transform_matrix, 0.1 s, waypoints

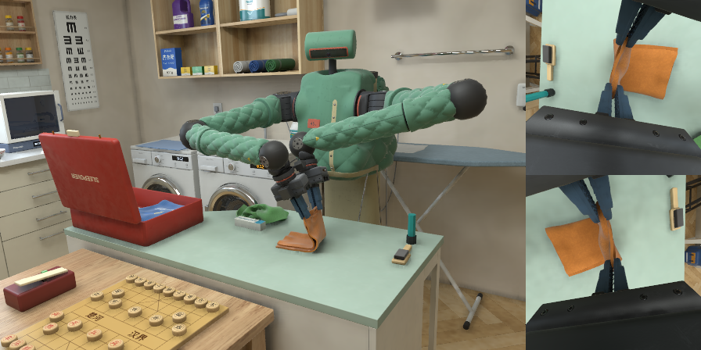R 729 241 918, -23 34 -91, -4 93 36, 4. L 645 238 918, 21 35 -91, 3 -93 -36, 7. Base. Camera 1868 919 1375, -79 -57 -24, -58 81 -5
right matrix: -0.972 -0.037 -0.231 0.729 -0.118 0.932 0.343 0.241 0.203 0.361 -0.910 0.918; gripper: 0.004
left matrix: 0.977 0.034 0.210 0.645 -0.044 -0.934 0.354 0.238 0.208 -0.355 -0.911 0.918; gripper: 0.007
base: 0.000 0.000 0.000

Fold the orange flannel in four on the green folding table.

right matrix: -0.971 -0.036 -0.237 0.731 -0.143 0.880 0.452 0.203 0.192 0.473 -0.860 0.892; gripper: 0.003
left matrix: 0.978 0.033 0.208 0.647 -0.069 -0.884 0.463 0.200 0.199 -0.467 -0.862 0.892; gripper: 0.005
base: 0.000 0.001 0.001
